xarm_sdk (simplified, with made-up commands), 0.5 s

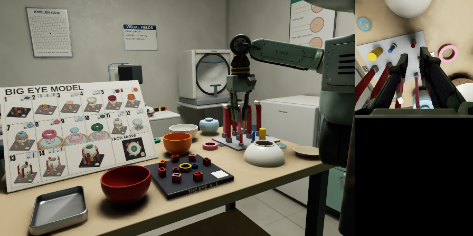R 648 -8 121, 0 0 -100, 5 100 0, 21. Base. Camera -59 412 282, 95 -25 -20, -26 -96 -4
arm.set_servo_cartesian([647.6, -8.3, 120.9, 179.9, -0.2, 177.0])
arm.set_gripper_position(152)
base.move(0.0, 0.0, 0.0)

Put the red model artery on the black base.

arm.set_servo_cartesian([634.9, -8.2, 77.6, 180.1, 0.3, 174.8])
base.move(0.0, 0.1, 0.0)
